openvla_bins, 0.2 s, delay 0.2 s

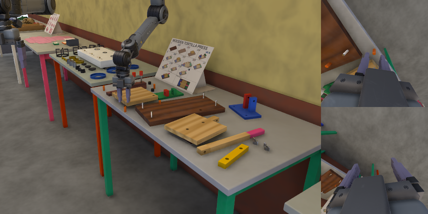R -544 -154 1043, 0 92 38, -100 0 0, 94. L -181 -38 1456, 1 92 39, -98 -7 19, 32. Base. Camera 1407, 0 -92 -38

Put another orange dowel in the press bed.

128 128 128 128 128 128 255 128 136 131 128 128 128 86 128 128 128
